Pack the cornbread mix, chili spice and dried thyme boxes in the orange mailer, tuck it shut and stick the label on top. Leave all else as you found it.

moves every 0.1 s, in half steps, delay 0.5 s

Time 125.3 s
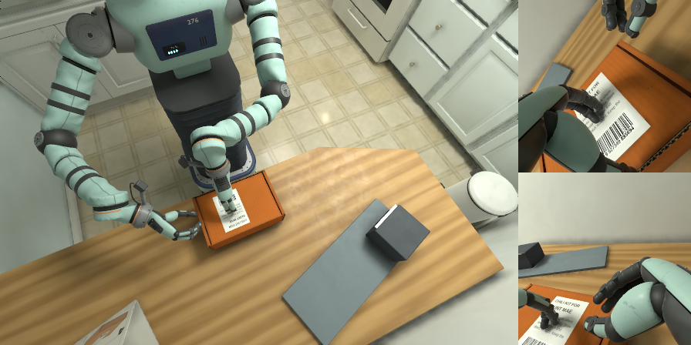C567 R457668287573556539545503411015t513525605i518553605m503553605e359653339 L475679308497599514460486591072t513499605i517409602m504420604e512653380

R498496502t500497500i500503500m500503500 Li500504500
R480492506t500492500i500509500m500509500 L502498504500500502500m500501501
R459486509t500486500i500514500m500514500 L503490510i500499500m499502501e514492499
R445480512t500483500i500516500m500516500 L504490526498498502500i500498500m499503501e528492504
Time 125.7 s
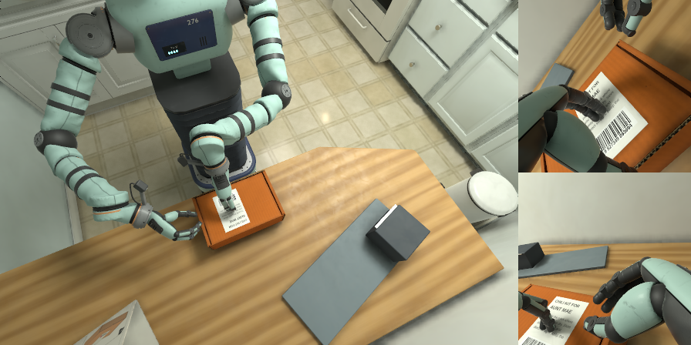C567 R457668287573556539545503411015t513525605i518553605m503553605e359653339 L474679309499599512460488591068t513499605i518418605m504417605e513653380

R435476515t500483500i500516500m500516500 L505492542496498502500m500503500e533504513
R433474517 L508496546m500503500
R433476517 L507504542498500502500m500502499
R435480515 L506510526
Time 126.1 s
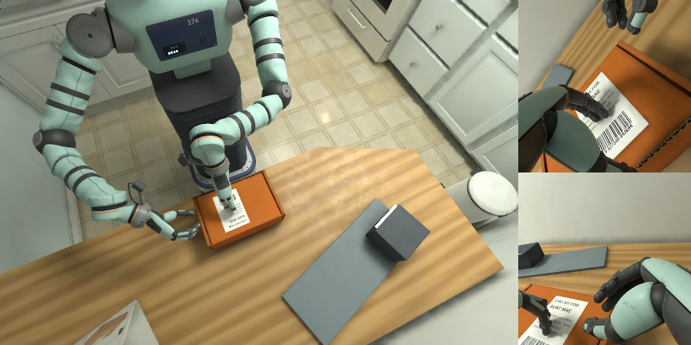C567 R455667287573556539545503411021t512522605i518557605m503556605e357653340 L474679309498599512460488591065t513499605i518425605m504418605e513653380

R441482513 L499512508
R453484510 L477506492
R468488507 L459504483
R484494503 L450504480
